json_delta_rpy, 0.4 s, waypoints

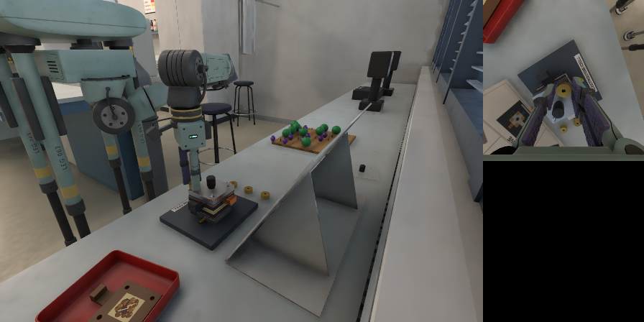R 578 -30 111, 0 0 -100, -86 52 0, 29. Base. Camera 953 -372 386, -52 75 -42, 82 57 -1

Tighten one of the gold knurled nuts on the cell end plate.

{"arm": {"position": {"x": 0.6, "y": 1.0, "z": 0.1}, "rotation": {"roll": -0.2, "pitch": -0.1, "yaw": 55.4}}, "base": {"forward": -0.2, "left": -0.2, "turn_left": 0.0}}
